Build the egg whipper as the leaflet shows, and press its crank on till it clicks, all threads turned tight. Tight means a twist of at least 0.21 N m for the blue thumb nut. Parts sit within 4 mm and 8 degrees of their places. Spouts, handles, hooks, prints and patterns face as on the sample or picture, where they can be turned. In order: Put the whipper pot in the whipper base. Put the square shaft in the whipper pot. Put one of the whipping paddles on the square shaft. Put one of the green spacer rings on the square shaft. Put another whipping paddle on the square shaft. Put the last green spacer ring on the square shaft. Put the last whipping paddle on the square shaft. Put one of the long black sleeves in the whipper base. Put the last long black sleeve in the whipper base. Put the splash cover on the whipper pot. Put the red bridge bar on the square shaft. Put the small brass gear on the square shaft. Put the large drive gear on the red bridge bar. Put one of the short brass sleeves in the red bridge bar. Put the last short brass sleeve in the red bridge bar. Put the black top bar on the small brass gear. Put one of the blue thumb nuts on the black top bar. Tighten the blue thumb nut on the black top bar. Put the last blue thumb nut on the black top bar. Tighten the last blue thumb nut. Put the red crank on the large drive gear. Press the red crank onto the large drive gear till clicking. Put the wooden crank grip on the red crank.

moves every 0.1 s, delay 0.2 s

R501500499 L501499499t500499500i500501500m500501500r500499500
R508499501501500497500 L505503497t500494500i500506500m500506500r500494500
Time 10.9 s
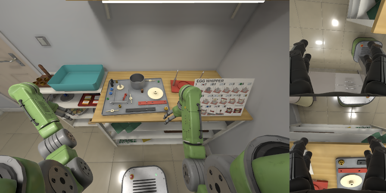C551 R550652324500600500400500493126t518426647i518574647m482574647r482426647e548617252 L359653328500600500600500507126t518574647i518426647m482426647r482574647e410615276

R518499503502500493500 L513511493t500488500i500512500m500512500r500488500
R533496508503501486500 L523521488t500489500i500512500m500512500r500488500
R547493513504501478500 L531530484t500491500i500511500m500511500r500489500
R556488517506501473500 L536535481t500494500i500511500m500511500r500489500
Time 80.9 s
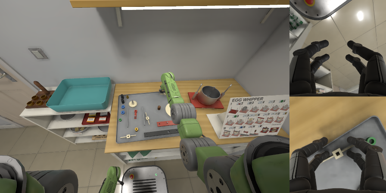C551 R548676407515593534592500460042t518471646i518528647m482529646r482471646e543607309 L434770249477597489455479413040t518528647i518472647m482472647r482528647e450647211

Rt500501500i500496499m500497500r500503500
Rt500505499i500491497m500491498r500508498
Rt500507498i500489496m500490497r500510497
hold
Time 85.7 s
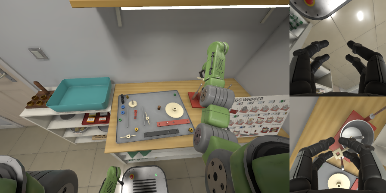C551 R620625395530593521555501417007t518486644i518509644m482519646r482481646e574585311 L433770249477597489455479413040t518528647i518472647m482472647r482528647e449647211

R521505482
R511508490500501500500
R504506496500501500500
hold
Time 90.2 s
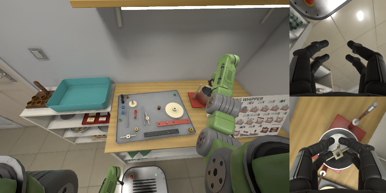C551 R634642388531593519554500416007t518486644i518509644m482519646r482481646e580592308 L433770249477597489455479413040t518528647i518472647m482472647r482528647e449647211

R497521500500488501500
R500499498500485501500
R502478496500483500500
R503466496500483500500
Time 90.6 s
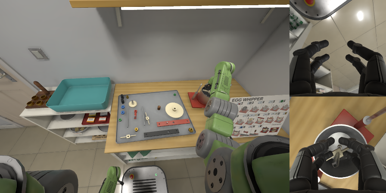C551 R634650389526594523567500426007t518486644i518509644m482519646r482481646e581597306 L433770249477597489455479413040t518528647i518472647m482472647r482528647e449647211

R502468495500483500500
R501482497500484500500
R499501499500485500500
R498518501501488500500
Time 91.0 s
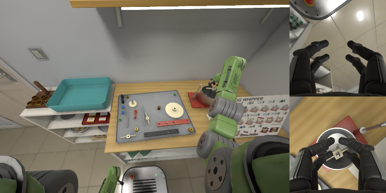C551 R635639388520594529583500445007t518486644i518509644m482519646r482481646e583593304 L433770249477597489455479413040t518528647i518472647m482472647r482528647e449647211

R497528501501490500500
R496533501501493500500
R497531501501496499500
R498524500500500499500
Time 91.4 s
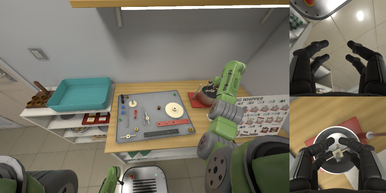C551 R634649389515593532591500458007t518486644i518509644m482519646r482481646e584598303 L433770249477597489455479413040t518528647i518472647m482472647r482528647e449647211

R498515499500504500500
R499505499501506500500
R499501499501506500500
R499502499500505500500
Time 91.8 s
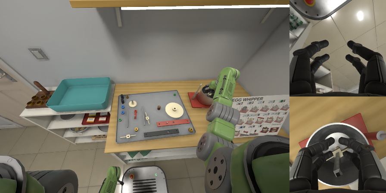C551 R633657389516593532589500454007t518486644i518509644m482519646r482481646e583602303 L433770249477597489455479413040t518528647i518472647m482472647r482528647e449647211

R499508498t500499500
R499507498t500497501i500504501m500495499r500505499
Rt500492502i500511503m500501500r500499500
Rt500490502i500515503m500506501r500494501
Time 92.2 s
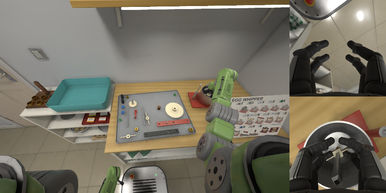C551 R633659389517593531587500451009t518485645i518510644m482519646r482481646e583602303 L433770249477597489455479413040t518528647i518472647m482472647r482528647e449647211

Rt500491501i500513502r500494500
Rm500506500r500494500
Rm500502500r500497500
Ri500501500r500499500
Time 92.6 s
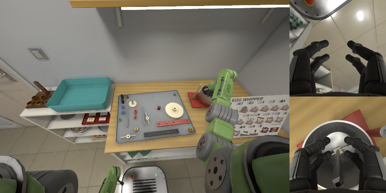C551 R633659389518593531587500451034t518475646i518524647m482525647r482475646e582602303 L433770249477597489455479413040t518528647i518472647m482472647r482528647e449647211

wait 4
R499488499t500501500i500498500m500498500r500502500
R499476499t500504499i500493498m500493498r500507498
R499459499t500501500i500499500m500499500r500501500
R499449499500499500500t500504500i500494499m500494499r500506499
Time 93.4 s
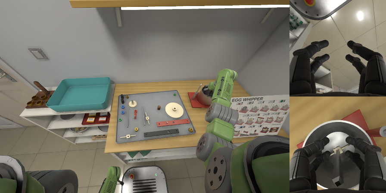C551 R634656389518593531587500451034t518475646i518525647m482525647r482475646e582601303 L433770249477597489455479413040t518528647i518472647m482472647r482528647e449647211

R499442499t500499501i500502501m500502501r500498501
R497443501500499500500e503473505
R488451510500498500500e499473510
R477464521e493476517
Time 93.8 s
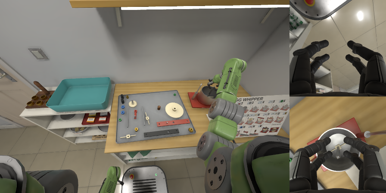C551 R633636389518593532587500451028t518477646i518521646m482521646r482478646e583591304 L433770249477597489455479413040t518528647i518472647m482472647r482528647e449647211

R466487529500498500500i500501500m500501500
R460507532500498500500
R457520530500497500500
R457525525501497499500
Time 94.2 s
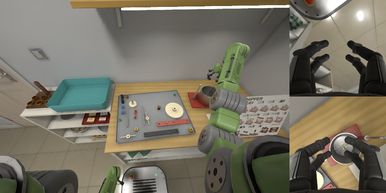C551 R623625398517593532589500454032t518476647i518523647m482523647r482476646e578584312 L433771249477597489455479413040t518528647i518472647m482472647r482528647e449647212

R456530518501497499500
R454531512501497500500
R453532506
R453531501501498500500
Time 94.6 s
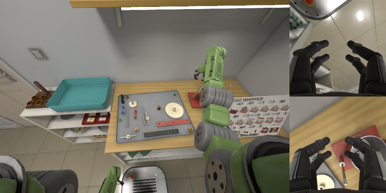C551 R605637408516593533591499458032t518476647i518524647m482524647r482476646e570590315 L433771249477597489455479413040t518528647i518472647m482472647r482528647e449647211

R452531495
R452530491
R455527489501499500500
R461523489
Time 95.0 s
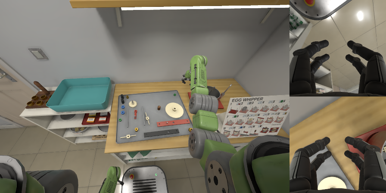C551 R586650408515593534591500460032t518476647i518524647m482524647r482476646e560600311 L433771249477597489455479413040t518528647i518472647m482472647r482528647e450647211

R471517491500499500500
R481511493
R491505496
hold
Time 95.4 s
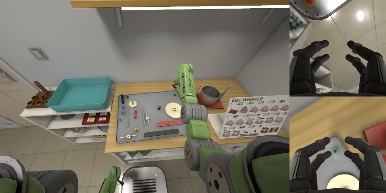C551 R571659405515593535592500461032t518476647i518524647m482524647r482476646e554607306 L434771249477597489455479413040t518528647i518472647m482472647r482528647e450647211

R500500499
hold
hold
hold
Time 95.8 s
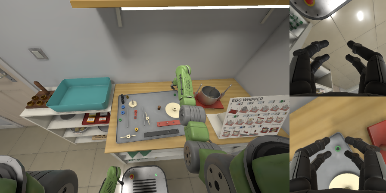C551 R570660404515593535592500461032t518476647i518524647m482524647r482476646e553608306 L433771249477597489455479413040t518528647i518472647m482472647r482528647e450647211

hold
R501499499
hold
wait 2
R499504499
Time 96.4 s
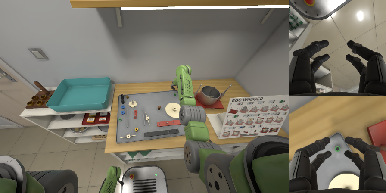C551 R570660404515593535592500461032t518476647i518524647m482524647r482476646e553607306 L433771249477597489455479413040t518528647i518472647m482472647r482528647e450647211

R499511500
R500517500
R500520499
R500524499
R500526499
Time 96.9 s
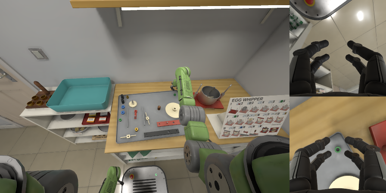C551 R570666405515593534592500461032t518476647i518524647m482524647r482476646e553609306 L434771249477597489455479413040t518528647i518472647m482472647r482528647e450647211

R499521499
R500513499
R499506499
hold
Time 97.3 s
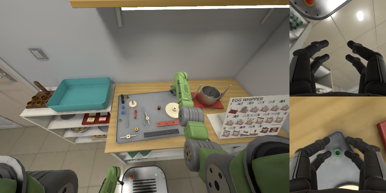C551 R570675405515593534592500461032t518476647i518524647m482524647r482476646e553612306 L433771249477597489455479413040t518528647i518472647m482472647r482528647e450647211

hold
Rt500503500i500497500m500497500r500502500
Rt500505500i500495500m500495500r500508500
Rt500505500r500505500
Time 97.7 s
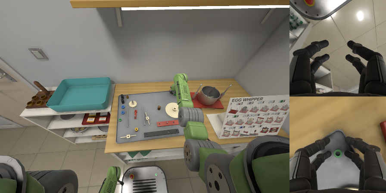C551 R570676405515593535592500461031t518476647i518523646m482523647r482476646e553612306 L433771249477597489455479413040t518528647i518472647m482472647r482528647e450647211

Rt500505500i500495500m500495500r500505500
Rt500505500i500495500m500495500r500505500
Rt500505500i500495500m500495500
Rt500502499i500496499m500496499r500504499
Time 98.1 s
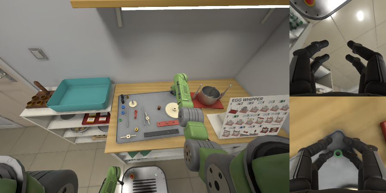C551 R570676405515593535592500461019t518483647i518518647m482518647r482482647e553612306 L433771249477597489455479413040t518528647i518472647m482472647r482528647e450647211

Rt500504498i500494497m500492497r500508497
hold
Rt500505499i500494498m500490497r500510497
R500498499
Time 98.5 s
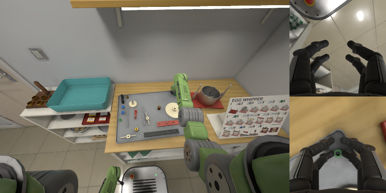C551 R570676405515593535592500461008t518488645i518511644m482516646r482484646e553612306 L433771249477597489455479413040t518528647i518472647m482472647r482528647e450647211

R500493499
R500486499t500496502i500505503m500498500r500502500e500499500
R500473499m500497500r500503500e500495500
R500469499e500493501
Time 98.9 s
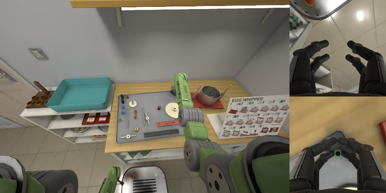C551 R570674405515593534592500461003t518490645i518509644m482516647r482484647e553612306 L433770249477597489455479413040t518528647i518472647m482472647r482528647e450647211

R500496499m500496499r500504499
R500526499m500495499r500505499
R500514499r500506498
R500480500m500494498
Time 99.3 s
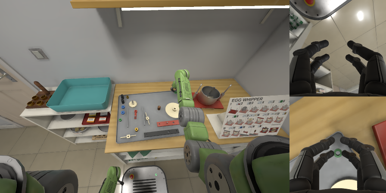C551 R570673405515593534592500461011t518486647i518513647m482517648r482483648e553612306 L434771249477597489455479413040t518528647i518472647m482472647r482528647e450647212

R500470499r500506498
R499478498m500493498r500507498
R500489498m500493498
Rm500493497r500508497
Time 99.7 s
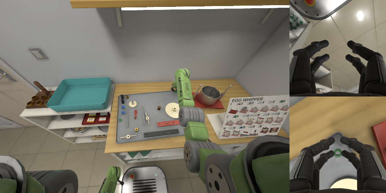C551 R570665405515593535592500461011t518486647i518513647m482516647r482484648e553610306 L433771249477597489455479413040t518528647i518472647m482472647r482528647e450647211

Rm500492497
hold
Rm500491497r500509497
hold
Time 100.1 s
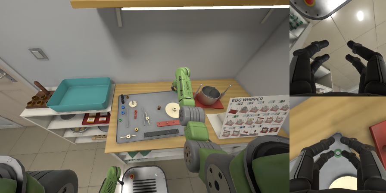C551 R570664405515593534592500461011t518486647i518513647m482516647r482484647e553609306 L433771249477597489455479413040t518528647i518472647m482472647r482528647e450647211

R500497499r500509496
R503491500m500490497r500510496
R508484502500501500500
R520477505500503500500m500489496r500510496
R532473508500504500500r500511496
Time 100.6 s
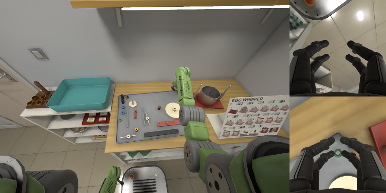C551 R571662405515593535592500461011t518486647i518513647m482516647r482484647e554608307 L434771249477597489455479413040t518528647i518472647m482472647r482528647e450647211

R540472509500505501500
R543473507499507501500m500488496
R544474504500509500500r500512496
R545475501500511499500m500488495
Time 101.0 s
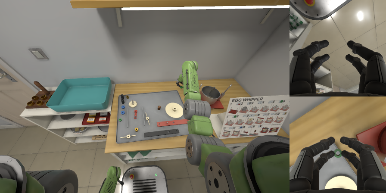C551 R585651409516593533589501455011t518486647i518513647m482516647r482484647e561598313 L434771249477597489455479413040t518528647i518472647m482472647r482528647e450647211

R544476495500513499500m500487495
R544476489500513500500
R542478482501512500500m500487495r500513495e518492496
R540477477501511499500e516498492
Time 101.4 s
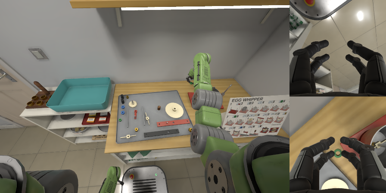C551 R603642408522593529581500441011t518486647i518513647m482516647r482484647e569589315 L433771249477597489455479413040t518528647i518472647m482472647r482528647e449647211

R537478472500509499500m500486495r500514495
R534479470500507499500
R530482470500505500500
R524484473500503500500r500515495
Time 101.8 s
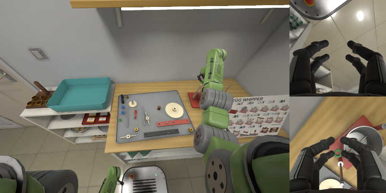C551 R620633399526593527571500430011t518486647i518513647m482516647r482484647e575588310 L433771249477597489455479413040t518528647i518472647m482472647r482528647e449647211

R517488480m500485494
R510492487500501499500r500515494
R504496493r500516494
hold
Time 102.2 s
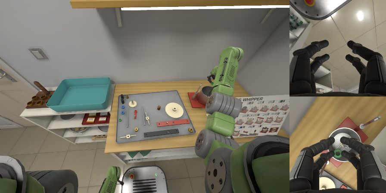C551 R630627389527593526569501427011t518486647i518513647m482515647r482484647e578589306 L433771249477597489455479413040t518528647i518472647m482472647r482528647e449647212

Rm500484494
Rr500517493
hold
hold
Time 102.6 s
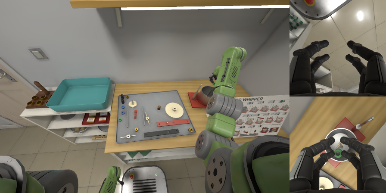C551 R630627388528592526568500427011t518486647i518513647m482515647r482484647e579589306 L433771249477597489455479413040t518528647i518472647m482472647r482528647e449647211

Rm500484494
R503500498r500518493
R510503498m500483494r500518492
R512505497
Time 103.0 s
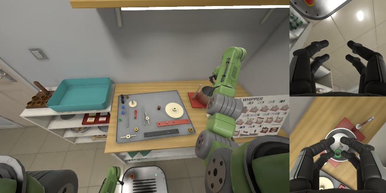C551 R630627388528592526568500427011t518486647i518513647m482515647r482484647e579589306 L433771249477597489455479413040t518528647i518472647m482472647r482528647e449647211

R507505498500500501500m500483493r500519492
R502507498m500499500r500501500
R500509499m500506502r500494503
R500508499m500507502r500493503
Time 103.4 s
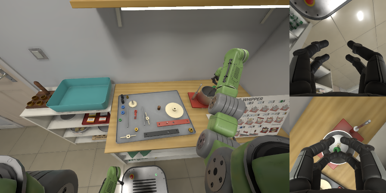C551 R634629388527593526568501427011t518486647i518513647m482506644r482494643e581589306 L433771249477597489455479413040t518528647i518472647m482472647r482528647e449647211

Rm500506502r500493502
R499500498r500496501
hold
Rm500501500
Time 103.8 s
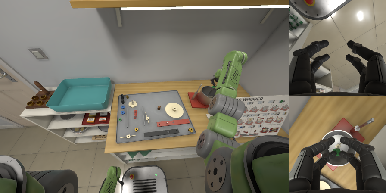C551 R635632388527593526568501427011t518486647i518513647m482513646r482487646e581590305 L433771249477597489455479413040t518528647i518472647m482472647r482528647e449647211

R499499499
R499501499
R499504499500501499500
R499506499
R498503499500500500500
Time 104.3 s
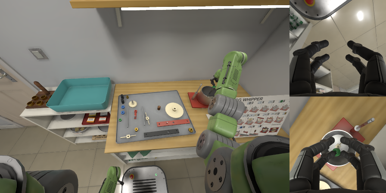C551 R635633388527593526568501427011t518486647i518513647m482514646r482487646e581591305 L433771249477597489455479413040t518528647i518472647m482472647r482528647e449647211

R499496499
R499495498r500499501
hold
R499501499
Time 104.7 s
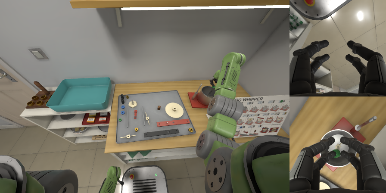C551 R635633388527593526568500426011t518486647i518513647m482514646r482487646e581591305 L433771249477597489455479413040t518528647i518472647m482472647r482528647e449647212

R499503500
R499504499
hold
Rr500499500
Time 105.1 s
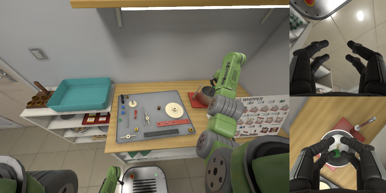C551 R635634388527593526568501426011t518486647i518513647m482514646r482486647e581591305 L433771249477597489455479413040t518528647i518472647m482472647r482528647e449647211

hold
hold
hold
R499500498
